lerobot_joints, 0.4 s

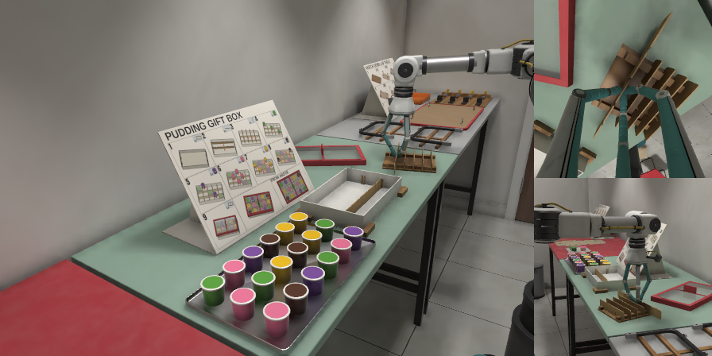R joints 110 85 -104 98 -90 87 2, 475 -473 33, 1 0 -100, -98 -20 -1, 0, tips 0 -8 199, 5 3 199, -4 3 199. Torso joints 234. Base. Camera 157 882 482, 50 -78 -37, -85 -52 -4
{"j1.pos": 110.1, "j2.pos": 84.5, "j3.pos": -104.3, "j4.pos": 97.9, "j5.pos": -89.8, "j6.pos": 86.6, "j7.pos": 1.8, "grip.pos": 0, "thumb_x.pos": 0.0, "thumb_y.pos": -7.6, "thumb_z.pos": 199.2, "index_x.pos": 4.7, "index_y.pos": 3.3, "index_z.pos": 199.0, "middle_x.pos": -4.5, "middle_y.pos": 3.4, "middle_z.pos": 199.2, "t1.pos": 234.1, "forward.pos": 0.0, "left.pos": 0.0, "turn_left.pos": 0.0}

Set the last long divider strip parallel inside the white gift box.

{"j1.pos": 113.5, "j2.pos": 83.8, "j3.pos": -100.3, "j4.pos": 98.4, "j5.pos": -88.3, "j6.pos": 93.8, "j7.pos": 3.0, "grip.pos": 5, "thumb_x.pos": 0.0, "thumb_y.pos": 7.0, "thumb_z.pos": 193.6, "index_x.pos": -10.8, "index_y.pos": -7.2, "index_z.pos": 191.1, "middle_x.pos": 11.6, "middle_y.pos": -6.6, "middle_z.pos": 191.0, "t1.pos": 234.2, "forward.pos": 0.0, "left.pos": 0.0, "turn_left.pos": 0.0}
